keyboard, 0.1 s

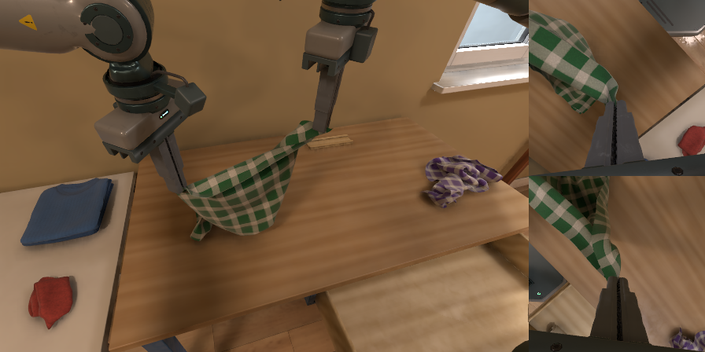R 104 222 398, 0 99 12, 54 -10 84, 2. L -156 300 318, -2 99 12, -38 10 -92, 2. Base. Head -14 41. Camera 1385, 0 66 75, 100 0 0

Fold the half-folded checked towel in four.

R> a2 r9 s1 i1 q1 x2 L> a4 r12 s1 x2
